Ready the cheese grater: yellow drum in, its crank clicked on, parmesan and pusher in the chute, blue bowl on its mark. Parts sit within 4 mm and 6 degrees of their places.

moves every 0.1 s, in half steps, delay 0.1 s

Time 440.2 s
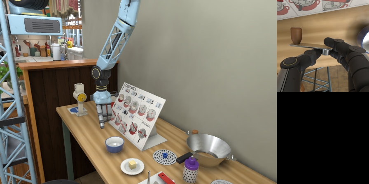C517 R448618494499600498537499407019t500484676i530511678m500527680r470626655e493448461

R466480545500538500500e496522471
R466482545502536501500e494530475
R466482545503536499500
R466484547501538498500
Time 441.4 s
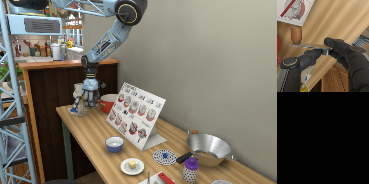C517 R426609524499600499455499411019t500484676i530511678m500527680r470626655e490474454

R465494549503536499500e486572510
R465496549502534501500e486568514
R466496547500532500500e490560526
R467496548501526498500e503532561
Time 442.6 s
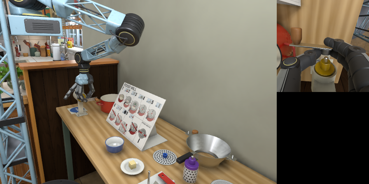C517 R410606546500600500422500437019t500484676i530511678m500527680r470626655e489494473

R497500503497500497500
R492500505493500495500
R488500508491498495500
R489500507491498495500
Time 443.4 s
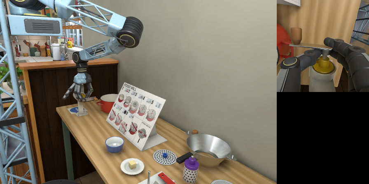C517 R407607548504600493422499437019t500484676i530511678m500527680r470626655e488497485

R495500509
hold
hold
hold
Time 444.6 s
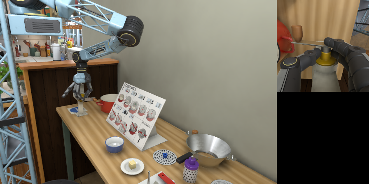C517 R404606552500600499419499442021t500484676i530510678m500528680r470626655e489495487

R491502514t500506499m500483495
R496500505t500509498i500502501
R500502500t500511496
R504502495
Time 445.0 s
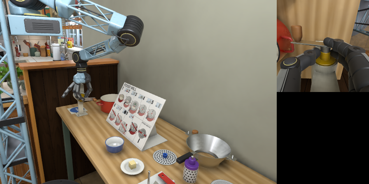C517 R404606552500600499419499441022t500483677i530510678m500528679r470626655e489495486

Rt500503498i500501500m500493498
Rt500504497m500488497
R501500498t500506496m500484495
Rt500509496m500483495
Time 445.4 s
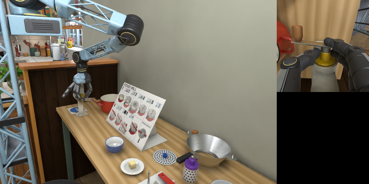C517 R405607552499600500419499441022t500483677i530510678m500528679r470626655e489494485

Rt500493498i500508500m500503499
Rt500486498i500508499m500514501
Rt500487498m500517502
Rt500482500i500508499m500517502
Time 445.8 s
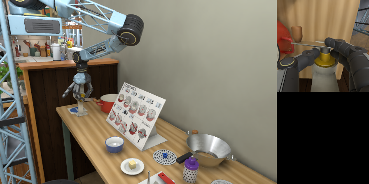C517 R405607551499600500419499442030t500478675i530514677m500531679r470626655e489494484

Rt500483501i500511501m500514500
Rt500489502i500513502m500511498
Rt500495501i500514502m500508498
Ri500514501m500504498
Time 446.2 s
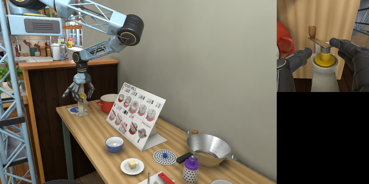C517 R405607551499600500419499442068t500460675i530526677m500551680r470626655e489494484

Ri500513501
Rt500501500i500513500
Ri500512499
hold
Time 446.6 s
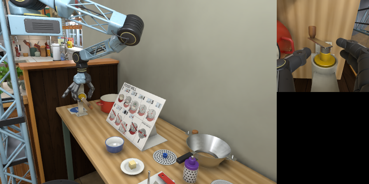C517 R405607551499600500419499442072t500459676i530542679m500554678r470626655e489494484

hold
R503480497t500499500i500563488m500497500r500499502e503490491
R508458490i500575479m500493500e509472482
R518442479m500490500e513450471
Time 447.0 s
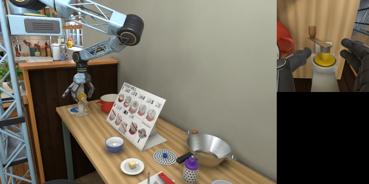C517 R405604551499600500419499442071t500459676i530583678m500553678r470626655e490491482

R533440468498500499500m500489500e516432457
R553456449496502499500t500503500m500496500e513424436
R568478436492502497500t500512498i500497503m500483497r500498502e509426424
R574494425491502497500t500500501i500501499m500498500r500501499e500434425
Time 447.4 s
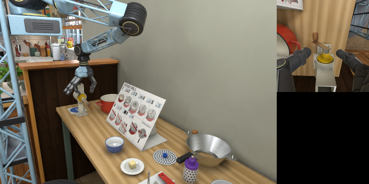C517 R412594544500600499418499442061t500459676i530624657m500543678r470624658e492480474

R575504423489502494500t500501500i500501499m500496500r500501499e497440433
R571508422488504493500t500494501m500503501e494448440
R568510421488504493500r500502498e493450444
R566514418488504493500e492454448
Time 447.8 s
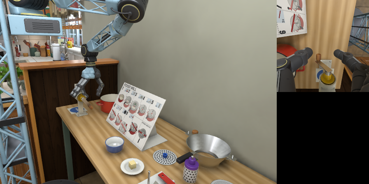C517 R428594528504600491417498444052t500462676i530624657m500538678r470623659e492467458

R565516415488504493500m500501500e490456452
R563516417488504493500e489460453
R561516416488502493500e488464457
R557518414488502493500e487470459
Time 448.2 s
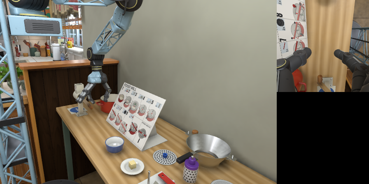C517 R443597509508598483416497446056t500459676i530624657m500539678r470623659e489457447

R558520413488504493500e487474461
R556520412488504493500e487476465
R554520411488504493500e487478465
R551520412489502494500r500503497e485486467
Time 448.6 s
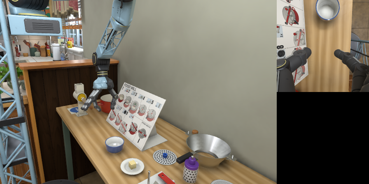C517 R455601490512596474414497448056t500459676i530624657m500539678r470623659e486451438

R554520411488502493500e486490469
R553522409488504493500e487492472
R552522411488504493500e487496472
R551522412488502493500e489498477
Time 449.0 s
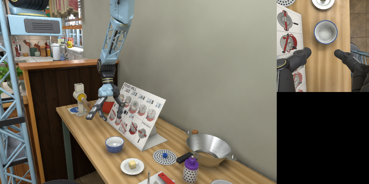C517 R468607468515592465413496451056t500459676i530624657m500539678r470622659e482448429

R550526412488502493500e492504482
R551528412488504493500e492510482
R553530415488504493500e494512483
R551534421489502494500e494522487
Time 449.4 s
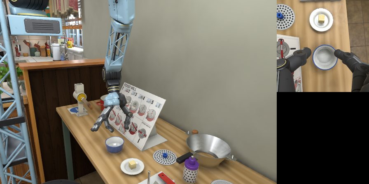C517 R478611451518589458412496453057t500459676i530624657m500539678r470622659e481449426

R548538428491502495500e494528487
R537538439
R531536452496502499500
R519536466e496532492
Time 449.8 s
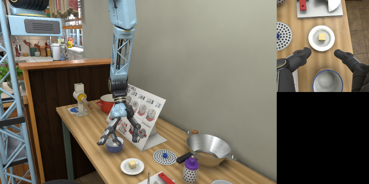C517 R489619435520585452411496455057t500459676i530624657m500539678r470622659e479454423

R512530479
R504518489
hold
hold
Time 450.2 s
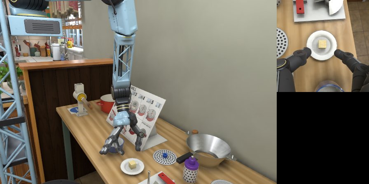C517 R492626429520585451411495455057t500459676i530624657m500539678r470622659e479459422

hold
R508510484500498500500t500502500m500499500r500502498
R516522468t500505500m500495500
R515536465t500509500m500492500e490530486
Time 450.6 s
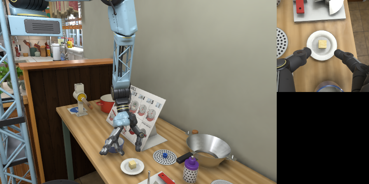C517 R492627428520585451411495455056t500459676i530624657m500539678r470622659e479459422

R512544474501498498500t500511500m500489500r500503497e492538488
R505542487t500512500m500489500e495538496
R503530497t500512500m500488500e497532501
R500516500t500505500m500496500e498514499
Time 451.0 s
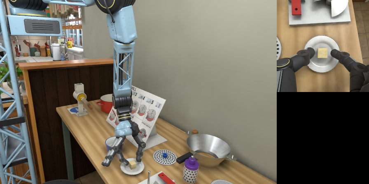C517 R495635422521585451411496454035t500470676i530624657m500528678r470621660e477467420

Rt500504499i500498502m500495499r500502498e500504500
Rt500506498i500494505m500491497r500499501
Rt500508497i500493506m500488496r500495504
Ri500492506r500493506
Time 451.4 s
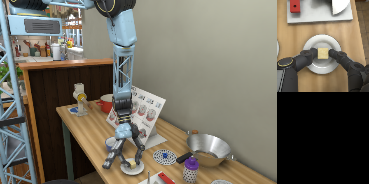C517 R495637422522585451411496454023t500475676i530622659m500522678r470620661e477469420

Ri500492506r500492506
Ri500492506r500493505
Rt500507498i500492505
Ri500492505r500499501
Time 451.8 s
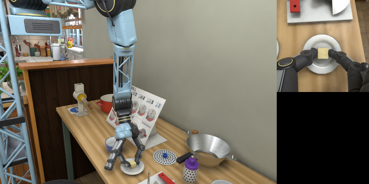C517 R495637422522585452411496454022t500476675i530613666m500522677r470609669e477469420

Ri500492505
R500496500i500492505
R499480502i500492504
R497462503e500468496
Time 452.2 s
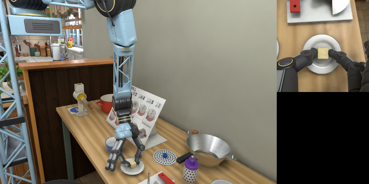C517 R495637422522585451411496454022t500476675i530603672m500522677r470608670e477468420

R487444517i500495502e500454496
R474436535e505446504
R463436555e510454512
R450442571
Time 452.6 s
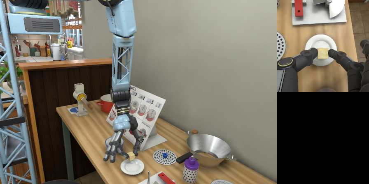C517 R492626426522585452411496454022t500476675i530596675m500522677r470608670e478459420

R446448578499502502500e515476529
R442456581499504502500e518490526
R442458581500510500500e519496528
R445458584500516500500e517502536
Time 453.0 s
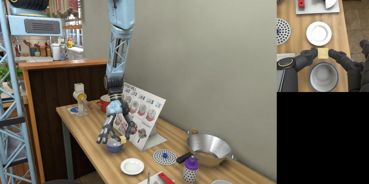C517 R481615442521585451411496455022t500476675i530596676m500522678r470608670e480453425

R445462584500522500500e517508536
R444462584500526500500
R443464586499528502500e517514536
R443464586499530502500e516520532
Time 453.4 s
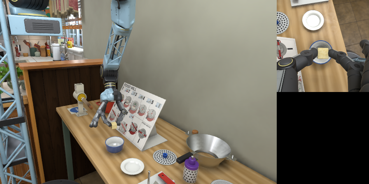C517 R468606460514585449405497468022t500476675i530596676m500522678r470608670e484453432

R444464584499530502500e515522533
R444464584500530500500e516520538
R443464586500530500500e514522537
R443460586499530502500e512524536
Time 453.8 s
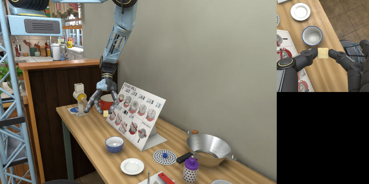C517 R456598478502585447401496490022t500476675i530596676m500522678r470608670e487457439

R444462584499530502500e511526538
R446462582500530500500e511524540
R446462582500532500500e510524538
R444460582499532502500e509522540
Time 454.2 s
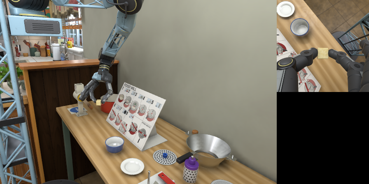C517 R443589496491585448401497512022t500476675i530596676m500522678r470608670e490461448

R444460582499530502500e509524540
R445460584502530501500e508520541
R444462584502532501500e507522539
R444460582499532502500e506524543
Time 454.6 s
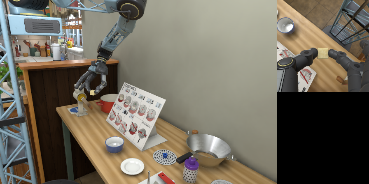C517 R431580514479585451406497534022t500476675i530596676m500522678r470608670e492466457

R444462582499532502500e506524543
R444466584502532501500e504522546
R443470586502532501500e504524548
R443472586501534503500e502524548
